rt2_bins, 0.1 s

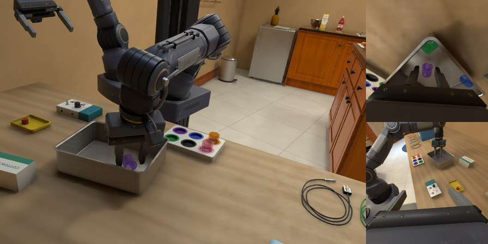R 445 -49 1051, -1 83 -56, 99 -6 -11, 110. L 569 418 854, -13 -22 -97, 86 -52 0, 40. Camera 955 786 1202, -77 -49 -42, -57 81 11

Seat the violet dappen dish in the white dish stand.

0 128 128 128 128 128 128 0 128 128 126 128 128 128 162
